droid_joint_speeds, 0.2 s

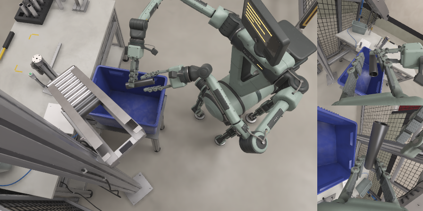R joints 123 60 -102 94 -63 56 -100, 657 -210 1079, 55 54 -64, 48 42 77, 29. L joints 97 16 -65 101 -129 71 86, 622 -139 1143, 75 -53 -40, -28 -80 53, 39. Torso joints 283. Camera 818 284 2049, -18 -32 -93, -82 56 -3

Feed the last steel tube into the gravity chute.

[-0.01, 0.06, 0.06, 0.07, 0.07, -0.06, 0.02, 1.00, -0.10, 0.01, 0.01, 0.04, 0.00, -0.08, 0.05, 0.66, 0.000]
